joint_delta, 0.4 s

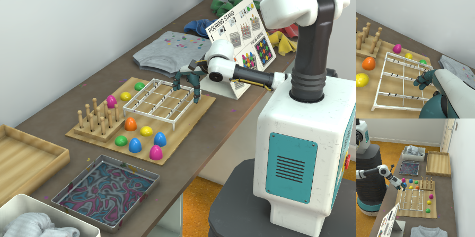R joints 3 59 110 37 -65 44, 483 -472 135, 11 8 -99, 92 -38 8, 82, tips 15 -2 124, 24 95 125, 6 95 125, -10 40 66, -21 39 60. Torso joints 340. Base. Camera -140 881 1025, 36 -75 -56, -90 -44 0

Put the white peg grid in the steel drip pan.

R502498501499498499499i500500500m500500500r500500500l500500500 B487421570
